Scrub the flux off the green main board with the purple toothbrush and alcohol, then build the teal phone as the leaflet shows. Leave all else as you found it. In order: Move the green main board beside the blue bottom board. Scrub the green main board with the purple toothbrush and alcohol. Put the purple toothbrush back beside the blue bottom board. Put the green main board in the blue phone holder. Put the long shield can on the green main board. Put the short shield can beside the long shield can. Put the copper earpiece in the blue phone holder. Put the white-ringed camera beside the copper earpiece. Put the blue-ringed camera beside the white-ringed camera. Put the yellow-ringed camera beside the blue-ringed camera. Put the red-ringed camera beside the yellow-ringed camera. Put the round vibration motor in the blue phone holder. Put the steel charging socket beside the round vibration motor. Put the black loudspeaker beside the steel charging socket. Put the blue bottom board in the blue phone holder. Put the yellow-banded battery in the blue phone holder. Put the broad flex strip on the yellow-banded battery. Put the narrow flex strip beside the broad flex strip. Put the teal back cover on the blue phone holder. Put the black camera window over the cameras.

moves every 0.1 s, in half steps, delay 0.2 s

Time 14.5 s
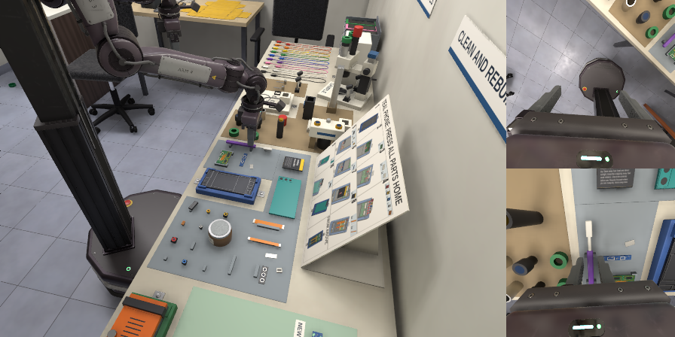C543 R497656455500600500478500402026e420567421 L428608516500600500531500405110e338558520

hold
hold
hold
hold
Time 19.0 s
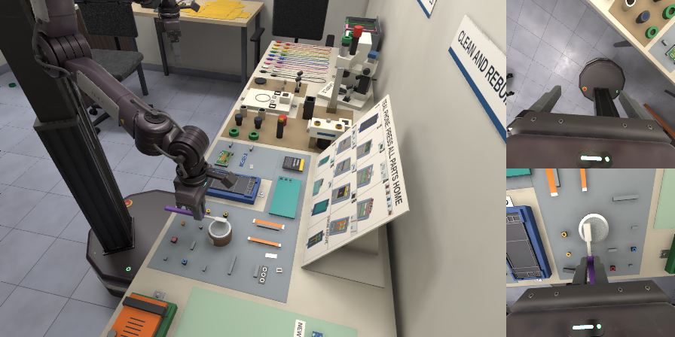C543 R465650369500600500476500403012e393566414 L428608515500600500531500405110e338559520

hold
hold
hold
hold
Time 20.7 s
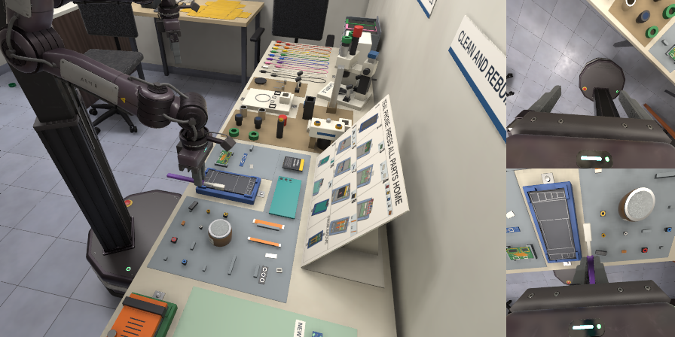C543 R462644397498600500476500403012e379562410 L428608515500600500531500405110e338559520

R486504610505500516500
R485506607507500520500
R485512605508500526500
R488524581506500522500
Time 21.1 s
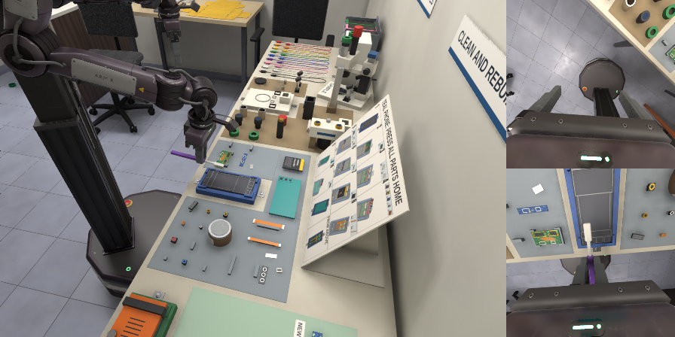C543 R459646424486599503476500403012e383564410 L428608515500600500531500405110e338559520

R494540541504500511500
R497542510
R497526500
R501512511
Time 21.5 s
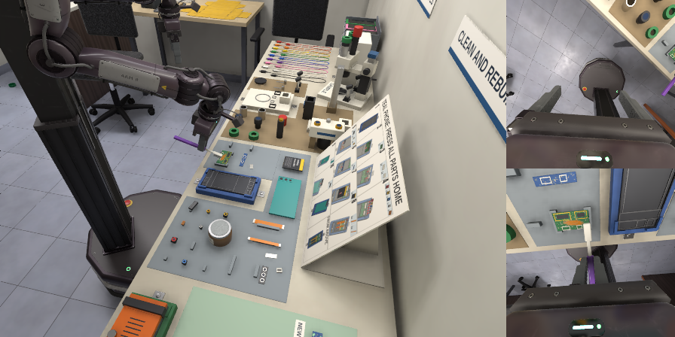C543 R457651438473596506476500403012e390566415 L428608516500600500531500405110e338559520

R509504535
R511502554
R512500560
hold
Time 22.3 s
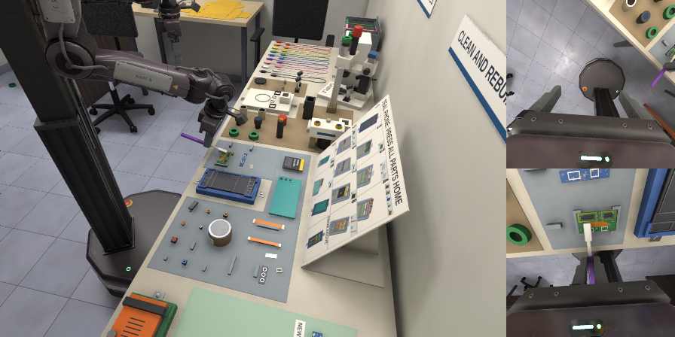C543 R460655448474596507476500403012e395567416 L429608516500600500531500405110e338559520

R501500511499500502500
R511502549
R515502559
R507500533
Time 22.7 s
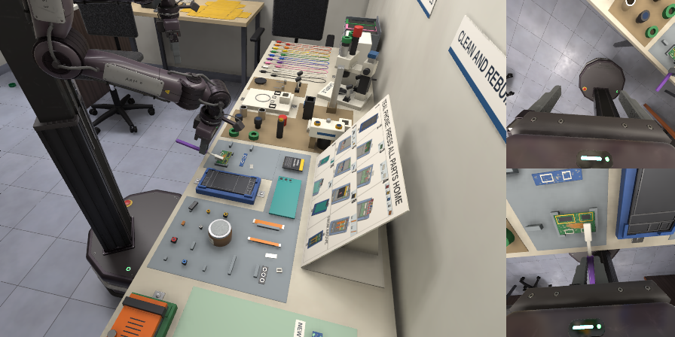C543 R458655442474596507476501403012e393566415 L428608515500600500531500405110e338559520

R493500487
R484500452
R482500438
R488500463
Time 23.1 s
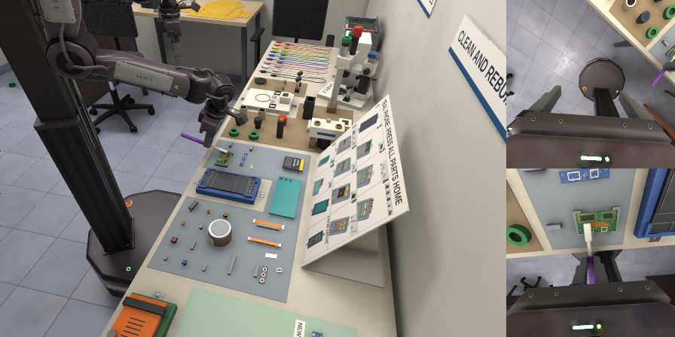C543 R459655446474596507476500403012e394566416 L429608516500600500531500405110e338559520

R502502514
R511502549
R515500559
R509500535
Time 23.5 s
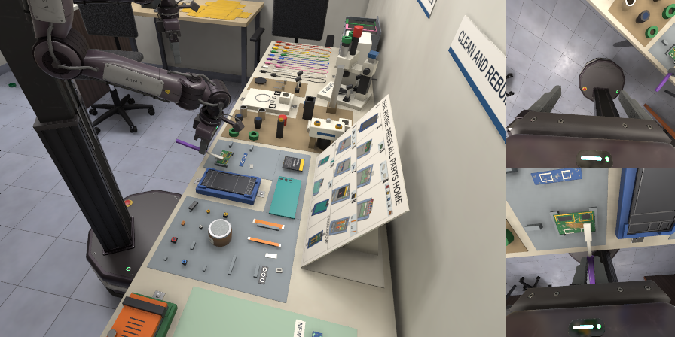C543 R458655442474596507475500403012e393566415 L428608515500600500531500405110e338559520

R495500486
R483500449
R479500439
hold
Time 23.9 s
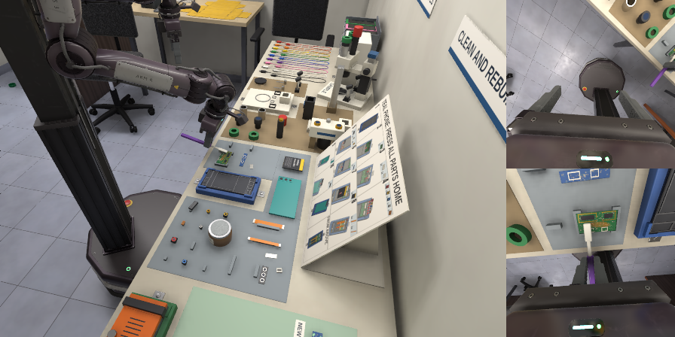C543 R460655448474596507476500403012e395567416 L429608516500600500531500405110e338559520

R503502512
R513502548
R515500559
hold
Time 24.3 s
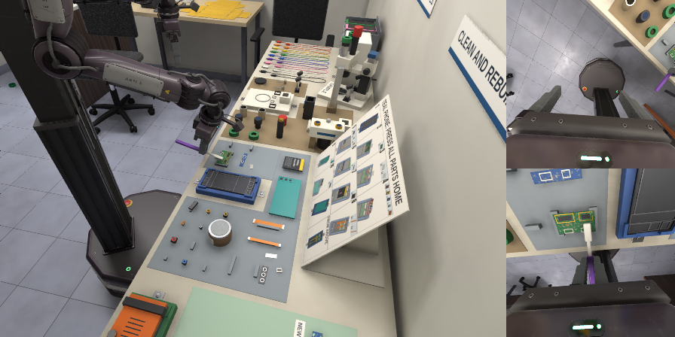C543 R458655442474596507475500403012e393566415 L428608515500600500531500405110e338559520

R494500488
R485500451
R480500437
R490500464
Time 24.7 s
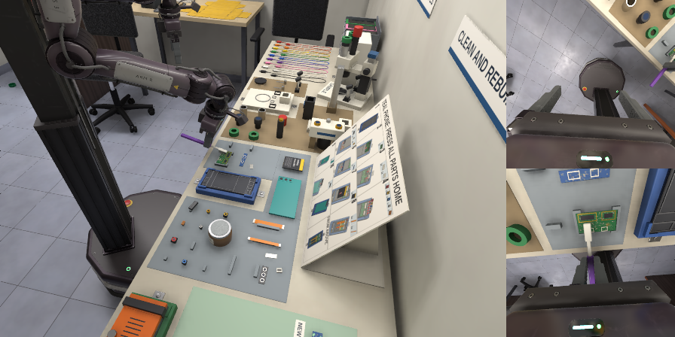C543 R460655448474596507476500403012e395567416 L429608516500600500531500405110e338559520

R503502515
R512502550
R513500558
hold
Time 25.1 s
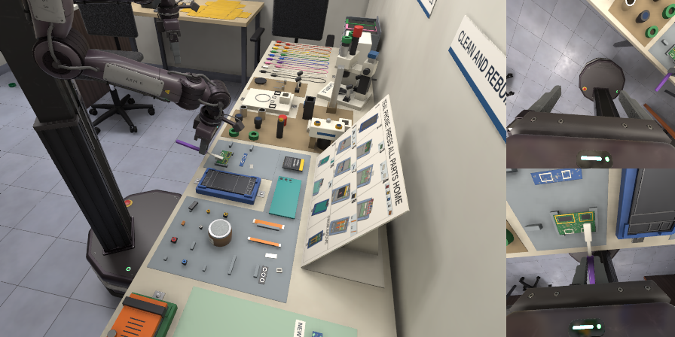C543 R458655442474596507475500403012e393566415 L428608515500600500531500405110e338559520

R494500488
R485502451
R480500437
R488500463
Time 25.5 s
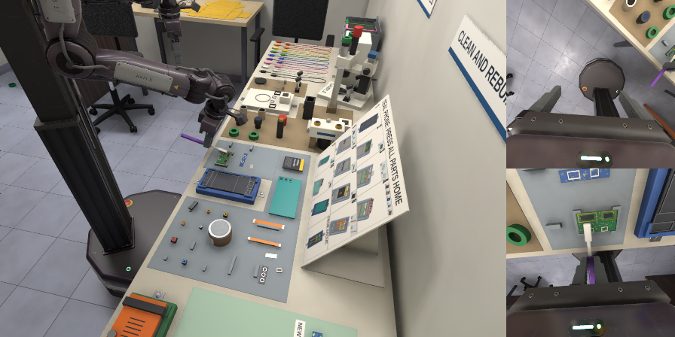C543 R460655448474596507476500403012e395567416 L429608516500600500531500405110e338559520

R503500512
R512502547
R515502559
R507500533
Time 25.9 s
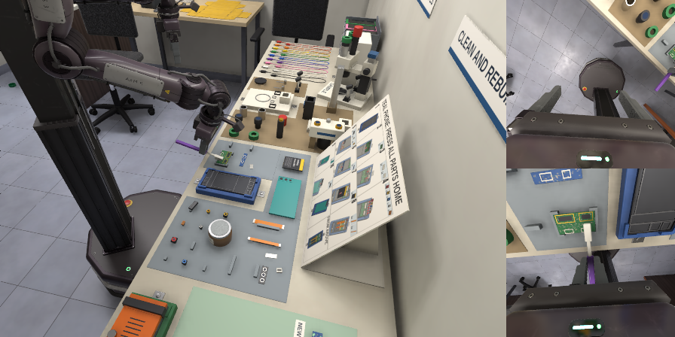C543 R458655442474596507476501403012e393566416 L428608515500600500531500405110e338559520

R493500487
R483500449
R482500438
R487500452
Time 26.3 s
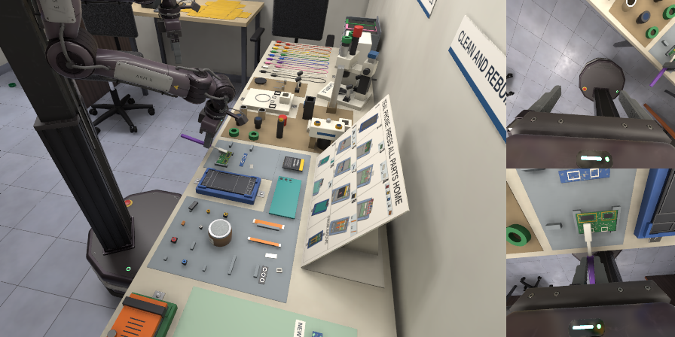C543 R459655446474596507476500403012e394566416 L429608516500600500531500405110e338559520

R493500477
hold
hold
hold
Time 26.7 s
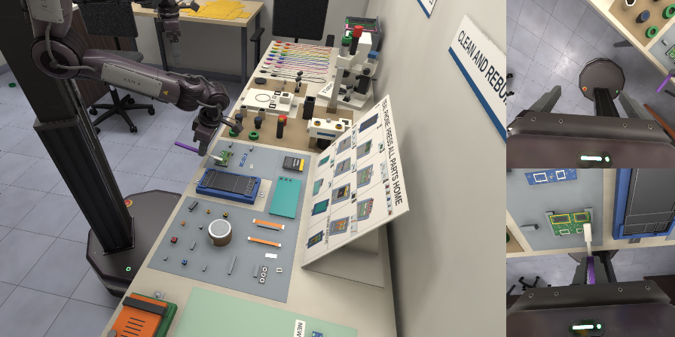C543 R457655438474596507476501403012e391566415 L428608515500600500531500405110e338559520

R512482504499500494500
R530468510495500486500
R563478523494500475500
R592496535492500468500
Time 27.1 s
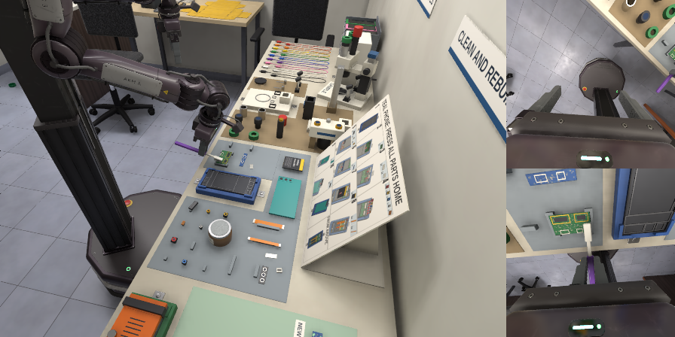C543 R458654439475597506476500403012e391566414 L428608516500600500531500405110e338559520

R607504542494500472500e583512478
R607508542497500480500
R603508544499500489500
R592508541499500494500
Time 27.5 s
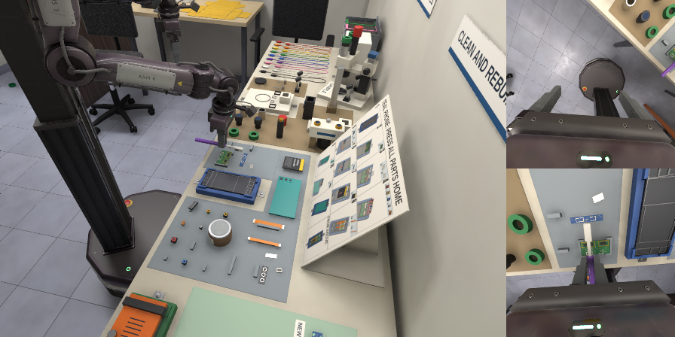C543 R476652446494600501476499403012e402568408 L428608515500600500531500405110e338559520

R564522529
R533536516
R511530506
R500514500
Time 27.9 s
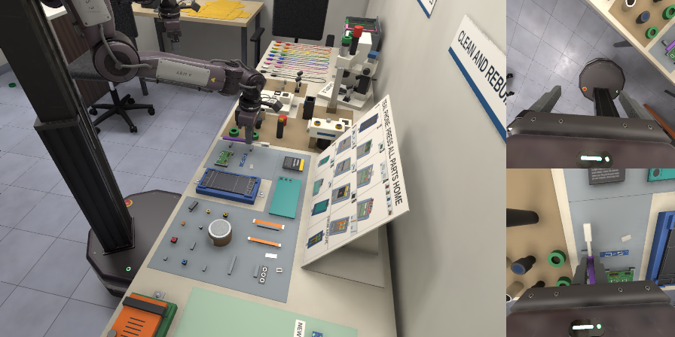C543 R496656454499600500476500403012e421567415 L429608516500600500531500405110e338558520

R497504498501500498500
hold
hold
R498500499500500500500
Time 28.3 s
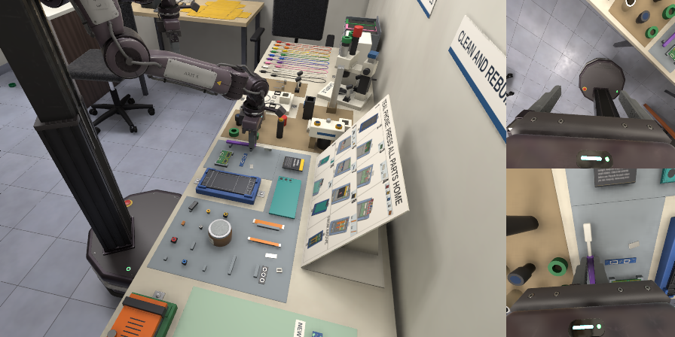C543 R498660455499600501476500403012e425566417 L428608515500600500531500405110e338558521

L498498499
R498498499
hold
R498498499500500500513
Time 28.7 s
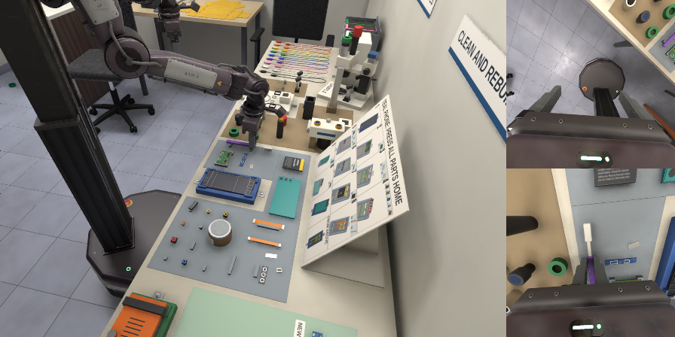C543 R498660455499600501476500403012e425567417 L428608515500600500531500405110e338558520

R498498499500500500500
R500498500
hold
hold
hold
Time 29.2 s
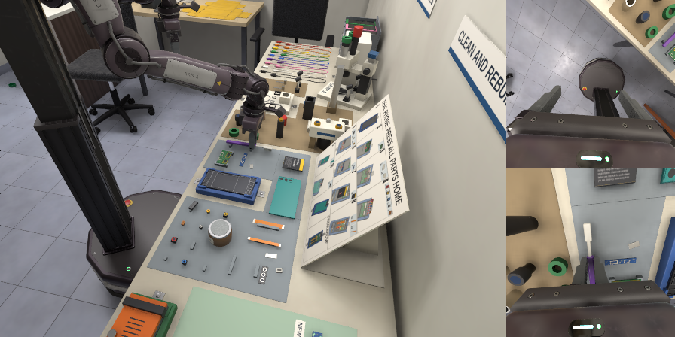C543 R498660455499600501476500403017e425567417 L428608515500600500531500405110e338558520

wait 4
R497498500500500497500
R496498499
hold
hold
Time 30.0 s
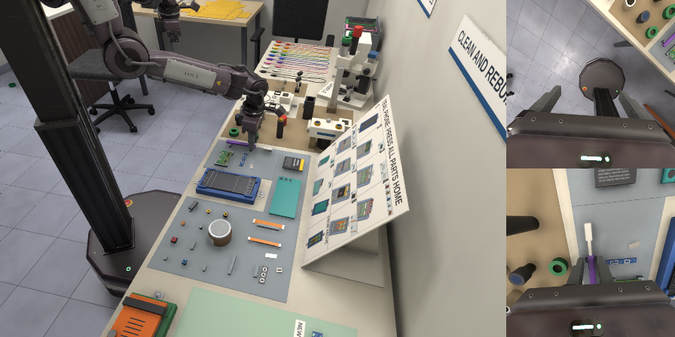C543 R498659455500600500476500403025e424567417 L428608515500600500531500405110e338558520

hold
R494482498500492500521
R489466494500482500500
R475474486500460500500
R465490480500440500500
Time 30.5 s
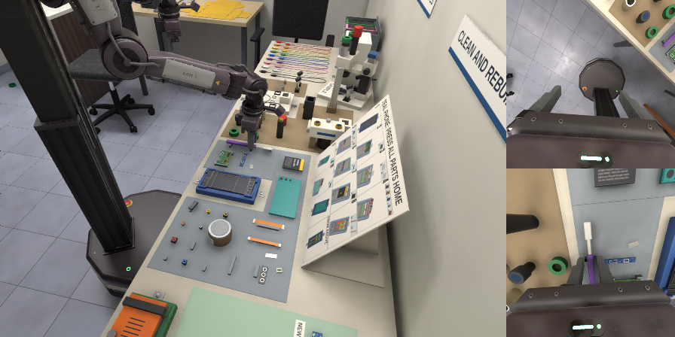C543 R497658455500600500478500402025e423567416 L428608515500600500531500405110e338558520

R463500476500430500500
R463502476500426500500
R460502477500426500500
R461502478500426500500
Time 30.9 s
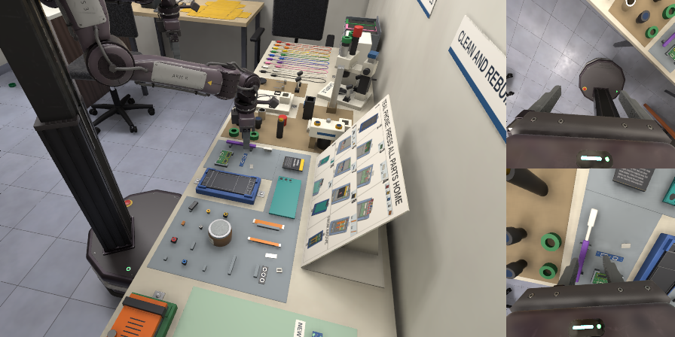C543 R491655451500600500518500402046e418568409 L428608515500600500531500405110e338558520

R461500478500426500500
R461500478500428500500
R461500478500430500500
R463504479500432500500
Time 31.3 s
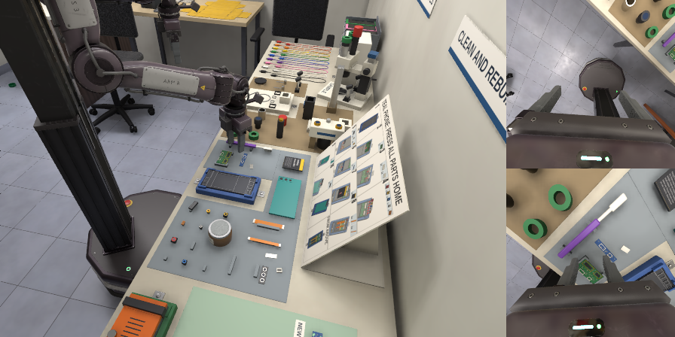C543 R482655446500600500569500427046e415567399 L428608515500600500531500405110e338558520

R472512484500446500500
R480520487499466502500
R489514494499484502500
R496504499500494500500
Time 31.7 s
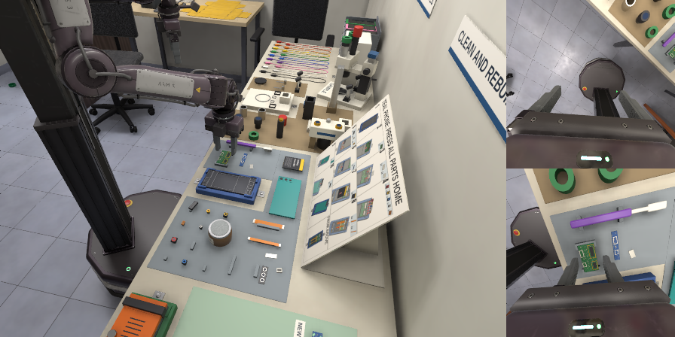C543 R475657442501600500595500468046e416565389 L428608515500600500531500405110e338558520

hold
hold
R499510502
R500518503500500500497
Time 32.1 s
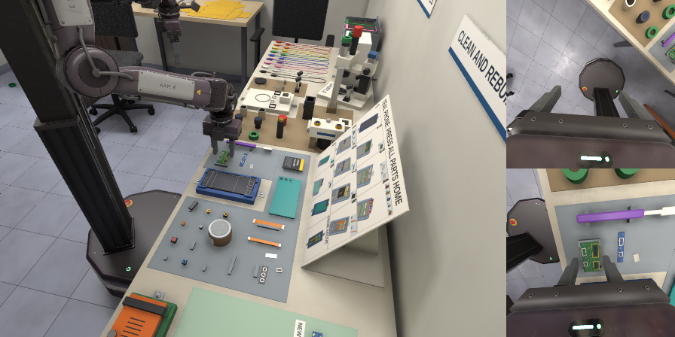C543 R474659441500600500597500476046e417564388 L428608515500600500531500405110e338558520

R500516500
R500508500
R498504499501502498497
hold
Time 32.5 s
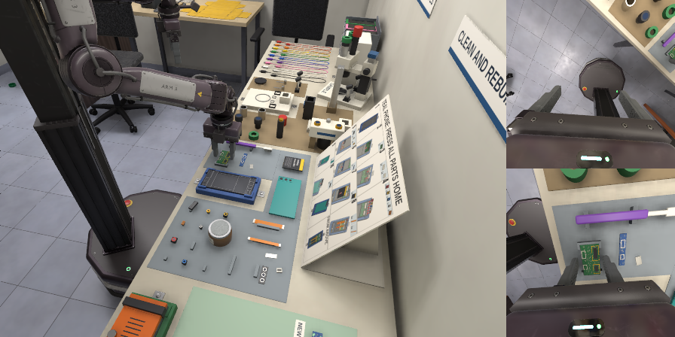C543 R474662441500600500597500476043e418564389 L428608515500600500531500405110e338558520

R497498500500500500497
hold
R500498500500500500497
hold
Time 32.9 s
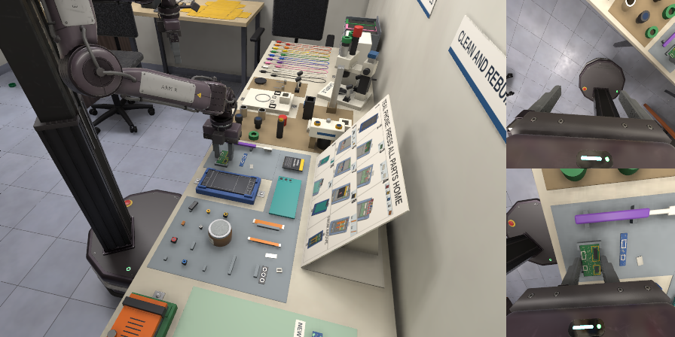C543 R474662441500600500597500476037e418564388 L428608515500600500531500405110e338558520

R498500499500500500497
hold
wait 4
R502482491
R509466479
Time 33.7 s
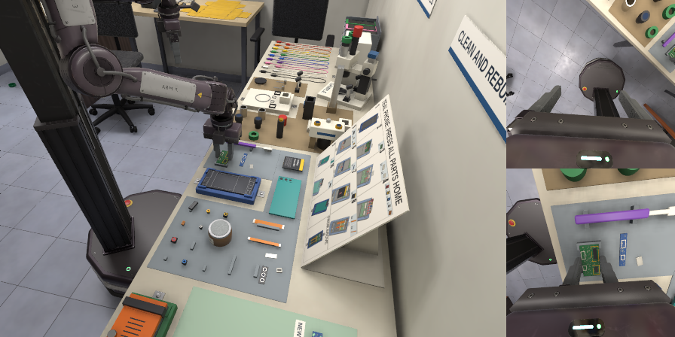C543 R474662441500600500597500476033e419564389 L428608515500600500531500405110e338558520

R519468452
R529480426
R539488414
R540492409
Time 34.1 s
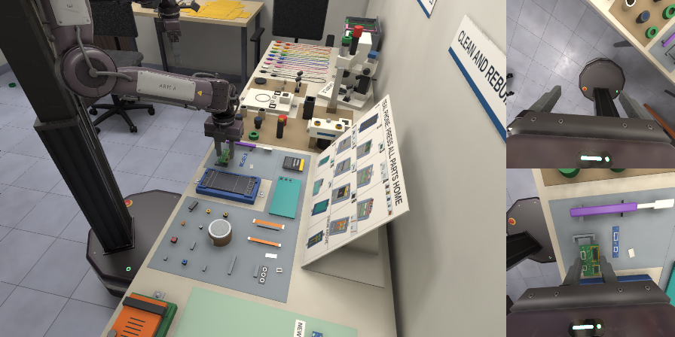C543 R476657436500600500597500476033e417564386 L428608515500600500531500405110e338558520

R539492414
R535492418
R527502435
R519514456
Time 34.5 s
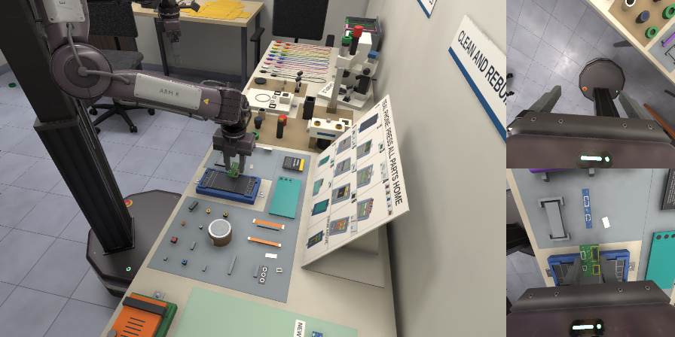C543 R485655417500600500597500476033e419561380 L428608515500600500531500405110e338558520

R509512479
hold
hold
hold
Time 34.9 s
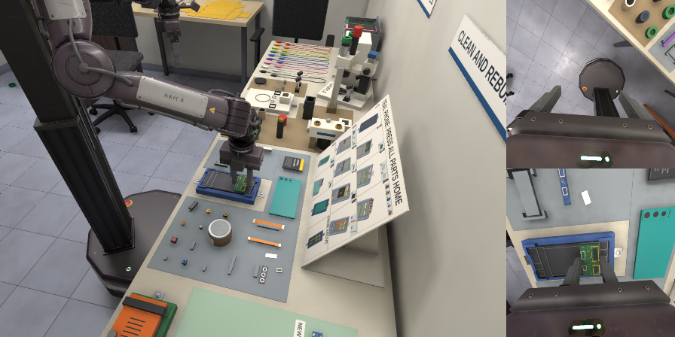C543 R490657406500600500597500476033e423559377 L428608515500600500531500405110e338558520

hold
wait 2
R498500503
hold
hold
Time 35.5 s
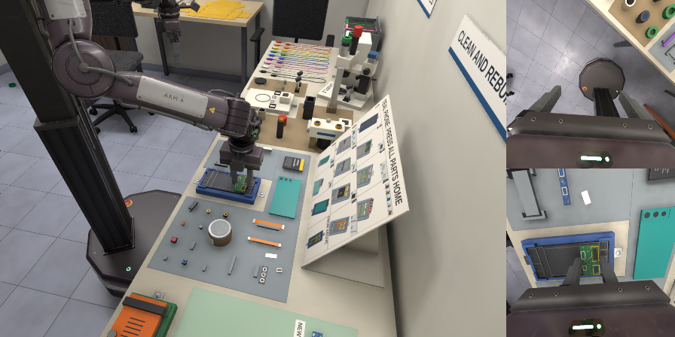C543 R490657406500600500597500476033e423559377 L428608515500600500531500405110e338558520

hold
R497500500
R497502500
R497504500
R499502502
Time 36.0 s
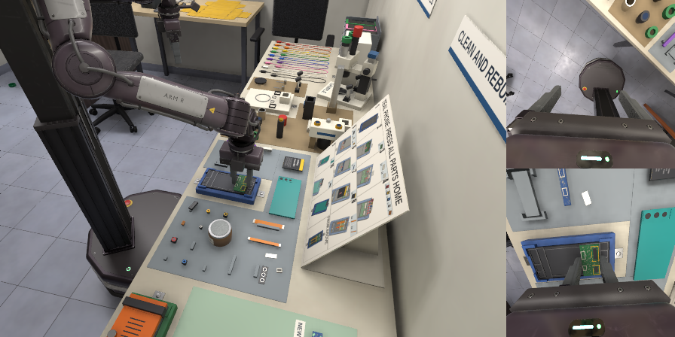C543 R490657407500600500597500476033e423559377 L428608515500600500531500405110e338558520

R499500502
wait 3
R500500500
hold
hold
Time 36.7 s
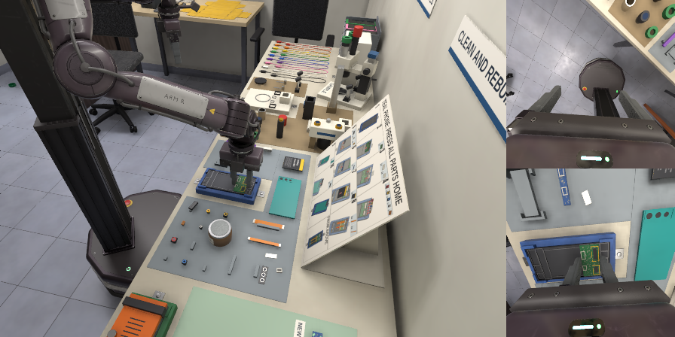C543 R490658407500600500597500476033e423559378 L428608515500600500531500405110e338558520

hold
R499498502500500500505
hold
hold
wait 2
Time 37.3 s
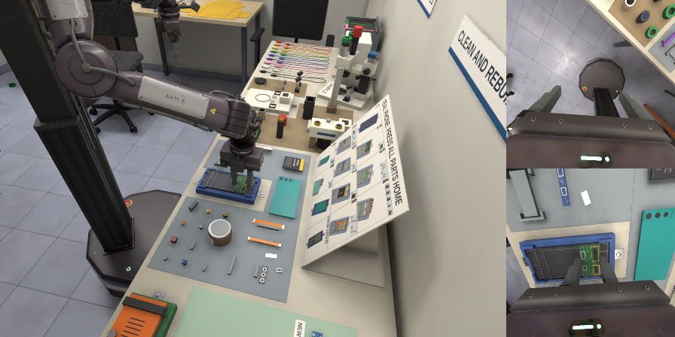C543 R490658407500600500597500476033e423559378 L428608515500600500531500405110e338558520

hold
R497496500
R497490500
R498488499
R500494500
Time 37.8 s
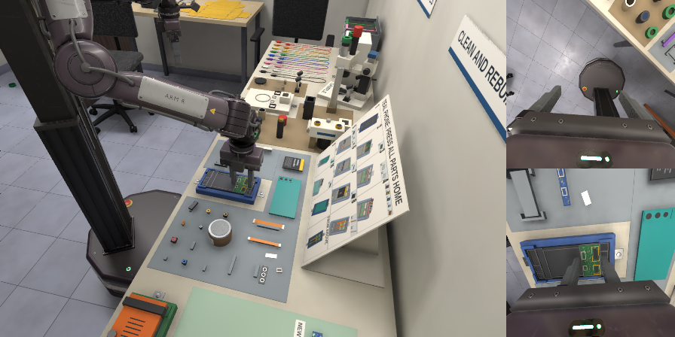C543 R490658407500600500597500476038e423559378 L428608515500600500531500405110e338558520

R500500500
hold
hold
R497498500500500500462
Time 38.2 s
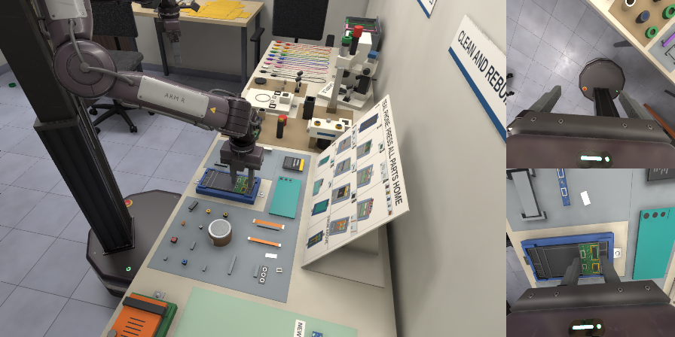C543 R490657406500600500597500476038e423559378 L428608515500600500531500405110e338558520

hold
hold
hold
hold
hold
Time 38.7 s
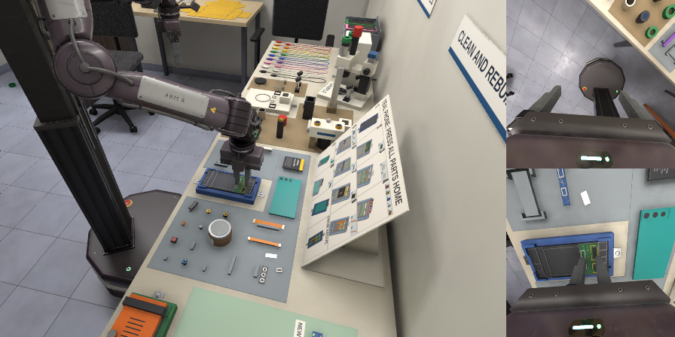C543 R490657406500600500597500476011e423559378 L428608515500600500531500405110e338558520

hold
R499502502
R499504502
R499506502
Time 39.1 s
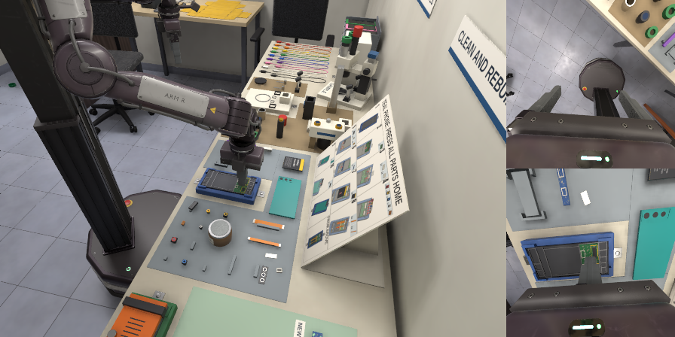C543 R490657406500600500597500476000e423559378 L428608515500600500531500405110e338558520

R497506500
R497504500
hold
hold
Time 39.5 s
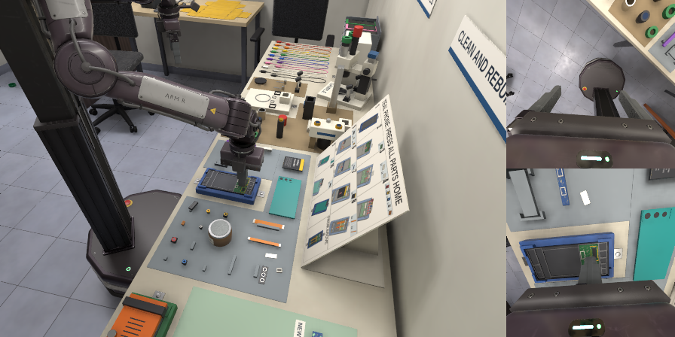C543 R490658406500600500597500476000e423559378 L428608515500600500531500405110e338558520

R502488491500506500521
R506474476500518500500
R515478451500538500500
R522494426500556500500
R527502412500566500500
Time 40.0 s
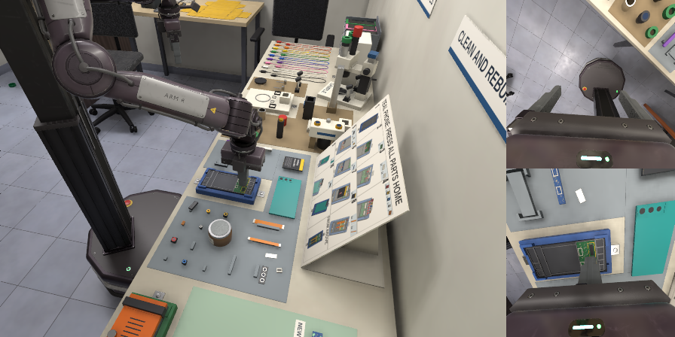C543 R491655404500600500595500470000e423559377 L429608515500600500531500405110e338558520

R531504410498568499500
R531504410498570499500
R528504411500570500500
R528502411500568500500
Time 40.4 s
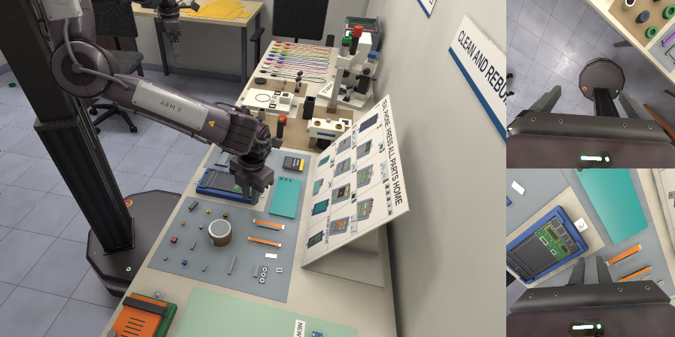C543 R497655386500600500571500430021e424559377 L428608515500600500531500405110e338558520

R530502409498568499500
R530502412498566499500
R528504418498562499500
R520514437498548499500
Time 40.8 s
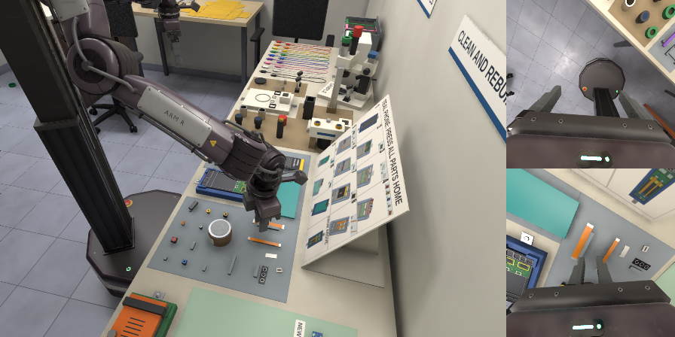C543 R504657366500600501526501403021e432557378 L428608515500600500531500405110e338558520

R512520461500532500500
R505512481500516500500
R499502494498504499500
hold
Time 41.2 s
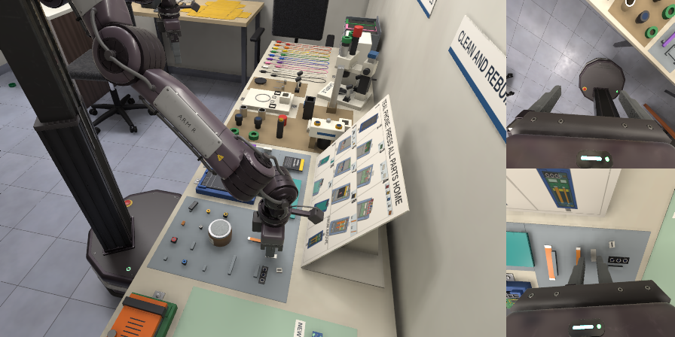C543 R509660352500600501489501401021e445551378 L428608515500600500531500405110e338558520

hold
hold
hold
R499508502
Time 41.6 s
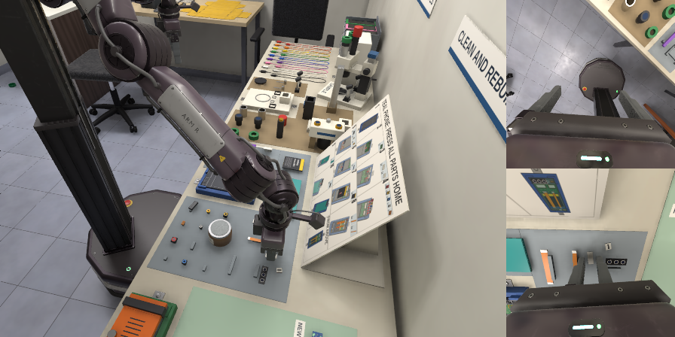C543 R509661351500600500487500401021e446550378 L428608515500600500531500405110e338558520

R499516502500500500497
R499514502e529486512
R499508502
R495502504
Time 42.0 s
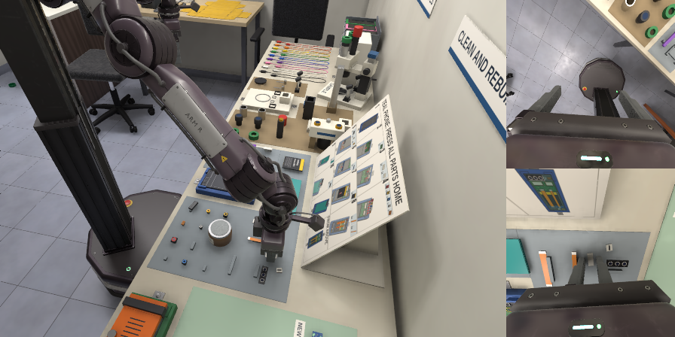C543 R510663351500600501487501401021e450548379 L428608515500600500531500405110e338558520

hold
R497500500500500500497
hold
R496500502500500500497
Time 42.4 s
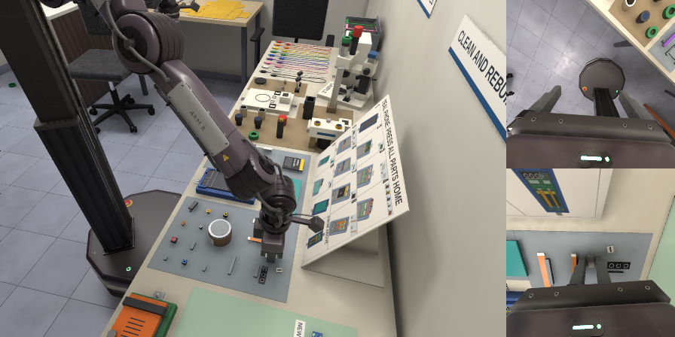C543 R510664351500600500487500401018e452547380 L428608515500600500531500405110e338558520

hold
R496500502500500500497
hold
hold
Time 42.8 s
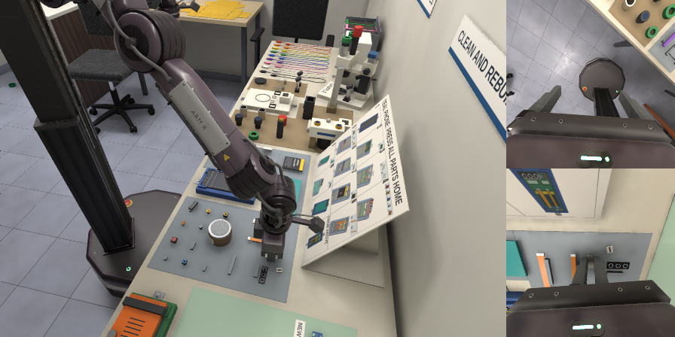C543 R510664351500600500487500401012e453547381 L428608515500600500531500405110e338558520

R496482512500492500500e459524491
R491468528500480500500e427540484
R478470559500462500500e421540487
R471478584501444498500e430532496
